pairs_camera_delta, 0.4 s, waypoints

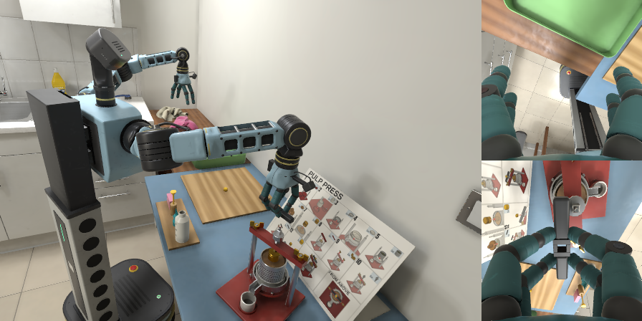R 99 127 731, -10 88 46, -78 22 -59, 10, tips 19 -13 130, 19 13 130, -19 13 131, -19 -13 131. L -308 -326 1430, -10 89 44, 75 36 -56, 112, tips 19 66 131, 19 -66 131, -19 -66 131, -19 66 131. Base. Camera 1508, 10 -89 -45

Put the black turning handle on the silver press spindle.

R: position x=+6 y=+32 z=-29 rotation rx=-0.5 ry=-1.0 rz=-0.7 grip=-10 thumb thumb_x=+0 thumb_y=+11 thumb_z=-5 index index_x=+0 index_y=-17 index_z=-8 middle middle_x=+0 middle_y=-19 middle_z=-9 ring ring_x=+0 ring_y=+19 ring_z=-9 | L: position x=+0 y=+0 z=+0 | base forward=+0 left=+0 turn_left=+0.0
